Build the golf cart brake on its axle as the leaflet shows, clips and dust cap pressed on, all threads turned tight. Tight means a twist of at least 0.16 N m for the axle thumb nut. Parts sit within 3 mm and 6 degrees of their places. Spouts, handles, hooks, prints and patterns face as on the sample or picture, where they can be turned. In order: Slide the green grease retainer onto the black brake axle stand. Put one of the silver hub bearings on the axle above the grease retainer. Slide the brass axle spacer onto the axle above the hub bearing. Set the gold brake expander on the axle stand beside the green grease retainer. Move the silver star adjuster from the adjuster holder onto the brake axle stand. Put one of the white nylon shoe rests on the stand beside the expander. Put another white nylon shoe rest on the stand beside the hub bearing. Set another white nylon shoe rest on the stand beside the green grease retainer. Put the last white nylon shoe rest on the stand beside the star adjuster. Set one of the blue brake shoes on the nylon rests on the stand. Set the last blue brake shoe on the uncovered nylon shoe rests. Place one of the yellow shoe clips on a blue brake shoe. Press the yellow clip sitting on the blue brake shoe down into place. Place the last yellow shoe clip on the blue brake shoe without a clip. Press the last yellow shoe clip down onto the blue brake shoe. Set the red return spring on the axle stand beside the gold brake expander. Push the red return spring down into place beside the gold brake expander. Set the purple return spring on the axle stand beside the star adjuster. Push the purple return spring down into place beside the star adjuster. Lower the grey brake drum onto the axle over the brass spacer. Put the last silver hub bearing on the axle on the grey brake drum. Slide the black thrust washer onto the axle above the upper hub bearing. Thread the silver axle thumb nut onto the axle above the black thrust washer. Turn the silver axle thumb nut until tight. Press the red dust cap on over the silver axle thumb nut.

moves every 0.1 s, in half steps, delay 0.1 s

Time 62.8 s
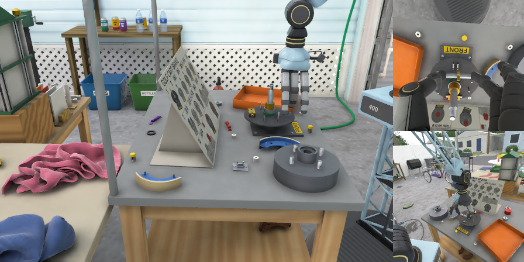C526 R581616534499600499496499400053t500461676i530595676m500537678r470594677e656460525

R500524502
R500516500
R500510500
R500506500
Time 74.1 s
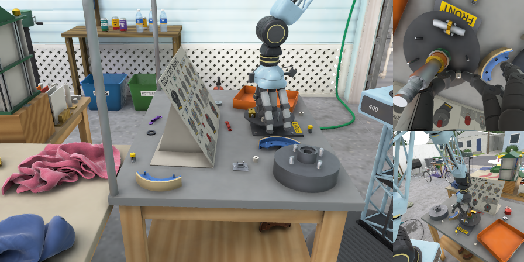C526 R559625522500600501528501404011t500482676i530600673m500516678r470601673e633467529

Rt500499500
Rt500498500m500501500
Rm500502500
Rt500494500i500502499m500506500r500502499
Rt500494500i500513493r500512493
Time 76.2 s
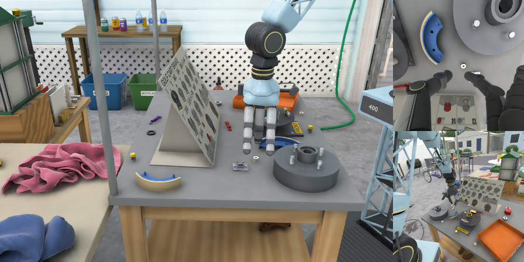C526 R547626480500600501482501402026t500474676i530625657m500524678r470625657e621473511

R498534494498506502500
R500524500
R500516498
R500512500500500500500
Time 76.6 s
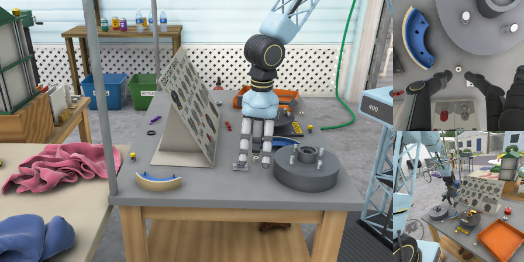C526 R546631479500600500479500402026t500474676i530625657m500524678r470625657e617475509

hold
R502504500
hold
hold
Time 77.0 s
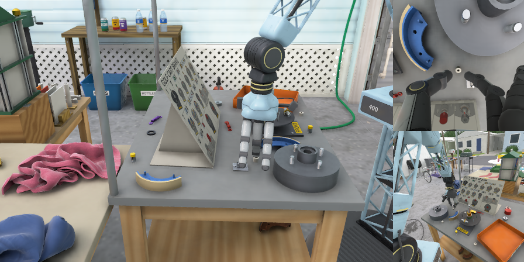C526 R547633479500600500479500402026t500474676i530625657m500524678r470625657e616476509

hold
R500500500
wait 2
R500508500
R500516502
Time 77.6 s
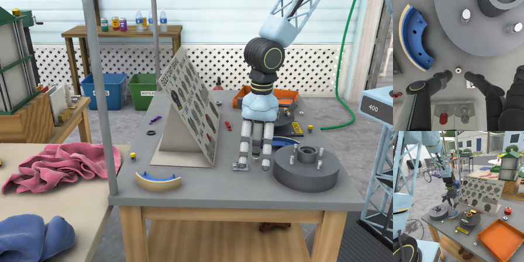C526 R547633479500600500479500402026t500474676i530625657m500524678r470625657e615476509

R498524502
R498526500
R500524500
R502516500
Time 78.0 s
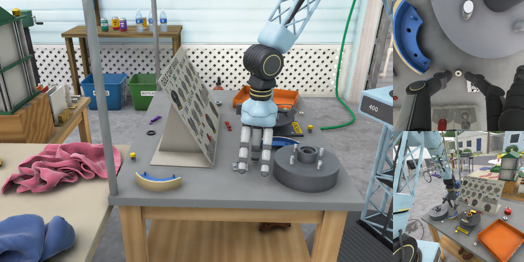C526 R546638479500600500479500402026t500474676i530625657m500524678r470625657e612478508

R500506502498500500500
R500502500
hold
hold
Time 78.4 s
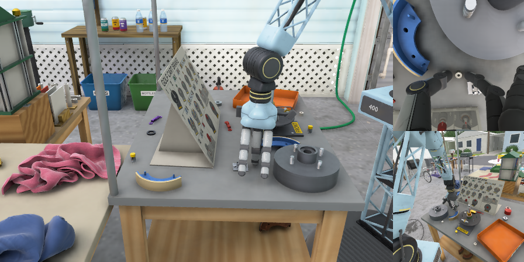C526 R546639479500600499479499402026t500474676i530625657m500524678r470625657e611479508

R500502500t500503500m500497500
Rt500505500m500495500
hold
R500502498500500500500t500505500m500495500
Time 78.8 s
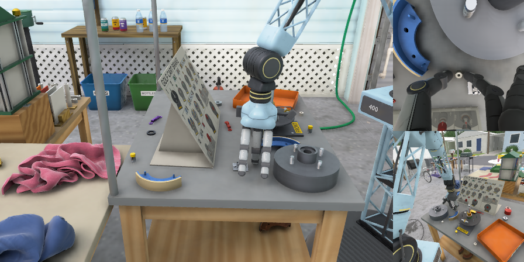C526 R546639479500600500479500402020t500477676i530625657m500520678r470625657e611479508

Rt500505500m500495500
Rt500505500m500495500
Rt500505500m500495500
Rt500501499m500498499
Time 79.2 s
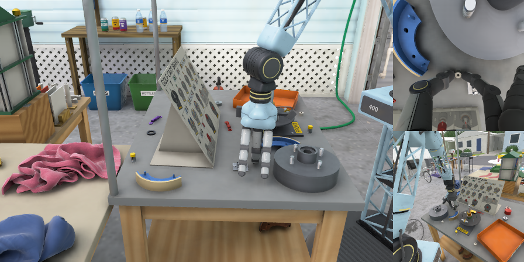C526 R546639479500600500479500402013t500480676i530625657m500516678r470625657e611479508

Rt500503498i500498502m500494497r500496503
Rt500504498i500493506m500493497r500493506
R500496500t500505498r500493506
R500484500i500492507r500492506
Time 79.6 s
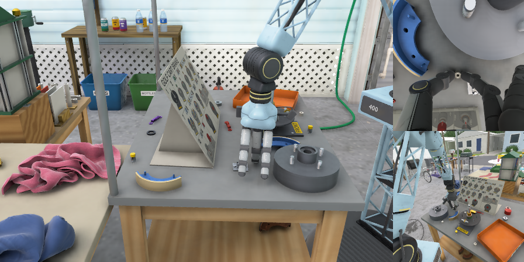C526 R546639479500600500479500402011t500480675i530620661m500515677r470619661e612479508

R504466506500508500500i500492506r500492506
R509450516500520500500i500492506r500492506
R519444529500530500500r500492505
R524446543500536500500i500495504r500492505
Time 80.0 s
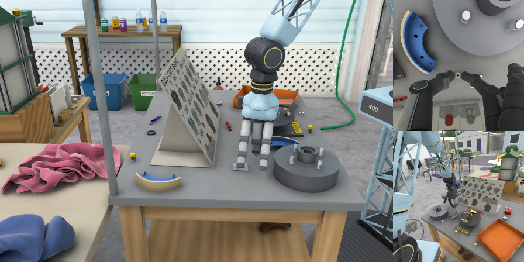C526 R548630482500600500467500406011t500480675i530611668m500515678r470610668e620474510

R530450551500538498500
R532454557500538498500i500498501r500494503
R534456561500538500500i500501499r500495503
R538458564500540500500
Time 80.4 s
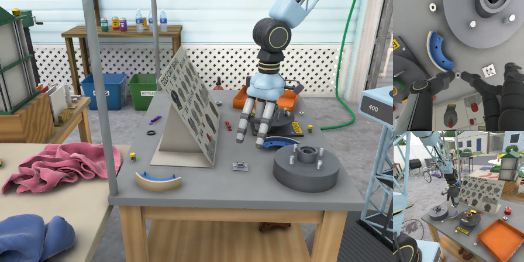C526 R555620494500600499442499419011t500480675i530608670m500515678r470603672e633467514

R537460566502538500500i500498501r500497501
R537464566502538498500
R537468566500538498500
R536470561500538498500i500496502
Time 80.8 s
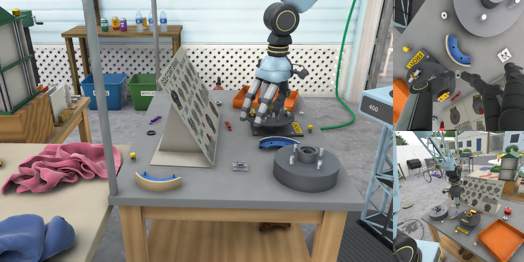C526 R563612508499600500421499439011t500480675i530607671m500515678r470599674e646462517

R534478557500538498500
R530486553502538500500
R524498545502536500500i500497502
R519514533502532498500
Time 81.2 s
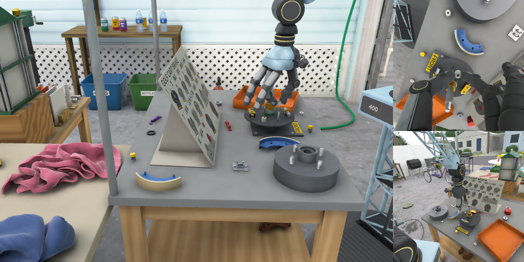C526 R569609519499600500407499463011t500480675i530603672m500515678r470600673e654460519

R509526518500524498500
R504526508
R502520502
R500514500
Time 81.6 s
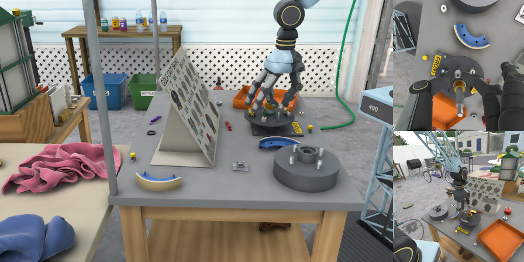C526 R571614522500600500404500473011t500480675i530601674m500515678r470600673e650461519

R498508500
R500504500
hold
hold
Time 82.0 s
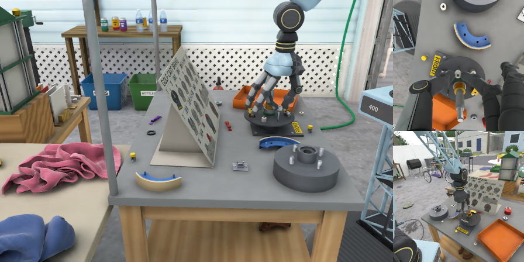C526 R571615522500600500404500473011t500480675i530601674m500515678r470600673e649461519

hold
R500500500
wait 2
R498506500502500500500
R496514502
R498516502
R500516500
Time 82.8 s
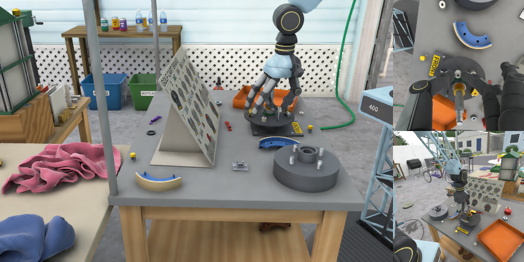C526 R570617522500600501404500473011t500480675i530601674m500515678r470600673e647462519

R500518500
R500524500
R500528500
R500528500
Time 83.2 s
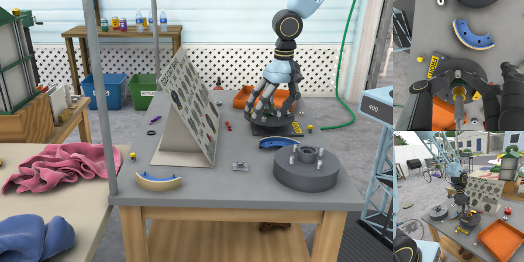C526 R570622522500600501404500473011t500480675i530601674m500515678r470600673e643463519

R500524500
R500516500
R500508500
hold
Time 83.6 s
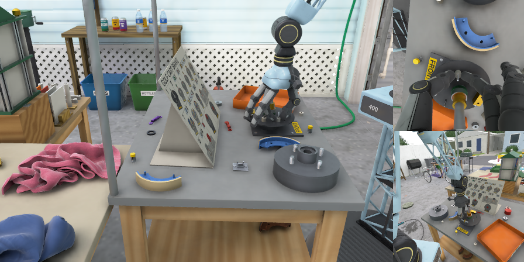C526 R570626522500600501404500473011t500480675i530601674m500515678r470600673e640464519

hold
Rt500502500m500497499
Rt500501500m500499500
Rt500499500m500501500
Rt500499500m500501500
Rt500498500m500502500
Rt500498500
Rt500496500m500503500
